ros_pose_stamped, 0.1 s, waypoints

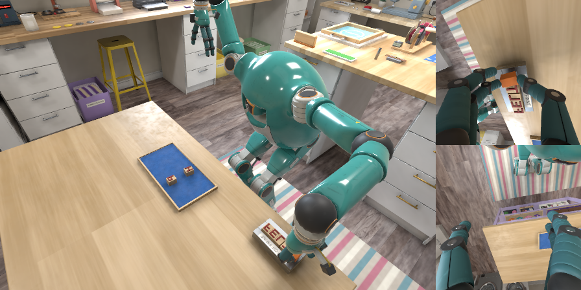R 292 -230 303, 0 0 -100, 0 100 0, 126, tips 0 -75 146, 12 74 147, -12 74 147. L 465 584 68, -19 -3 -98, 96 -19 -18, 28, tips 0 23 145, 12 -27 147, -12 -19 147. Base. Camera 807 711 686, -41 -63 -66, -85 53 3
right_pose: {position: {x: 0.2918, y: -0.2305, z: 0.3027}, orientation: {x: 0.000, y: 1.000, z: 0.000, w: 0.000}}
right_gripper: {position: 0.1261}
right_thumb: {thumb_x: 0.0000, thumb_y: -0.0749, thumb_z: 0.1456}
right_index: {index_x: 0.0115, index_y: 0.0736, index_z: 0.1467}
right_middle: {middle_x: -0.0115, middle_y: 0.0736, middle_z: 0.1467}
left_pose: {position: {x: 0.4647, y: 0.5837, z: 0.0683}, orientation: {x: -0.767, y: -0.634, z: 0.085, w: 0.049}}
left_gripper: {position: 0.0284}
left_thumb: {thumb_x: 0.0000, thumb_y: 0.0226, thumb_z: 0.1452}
left_index: {index_x: 0.0115, index_y: -0.0272, index_z: 0.1468}
left_middle: {middle_x: -0.0115, middle_y: -0.0185, middle_z: 0.1466}
base: {forward: 0.0000, left: 0.0000, turn_left: 0.000}

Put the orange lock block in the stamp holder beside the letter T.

right_pose: {position: {x: 0.2919, y: -0.2305, z: 0.3026}, orientation: {x: 0.000, y: 1.000, z: 0.000, w: 0.000}}
left_pose: {position: {x: 0.4649, y: 0.5832, z: 0.0678}, orientation: {x: -0.767, y: -0.634, z: 0.082, w: 0.050}}
left_gripper: {position: 0.0145}
left_thumb: {thumb_x: 0.0000, thumb_y: 0.0171, thumb_z: 0.1437}
left_index: {index_x: 0.0115, index_y: -0.0271, index_z: 0.1468}
left_middle: {middle_x: -0.0115, middle_y: -0.0099, middle_z: 0.1435}
base: {forward: -0.0001, left: 0.0002, turn_left: 0.000}
